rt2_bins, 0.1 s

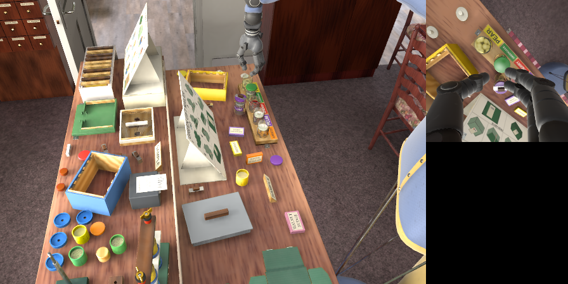R 762 -662 980, -1 0 -100, -95 32 1, 30, tips 0 -27 176, 15 25 178, -15 26 178. Base. Camera 380 728 1956, 26 -65 -72, -93 -38 0

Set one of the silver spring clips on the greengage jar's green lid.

0 134 128 145 130 130 135 212 128 127 129 128 127 129 128 127 129 128 128 128
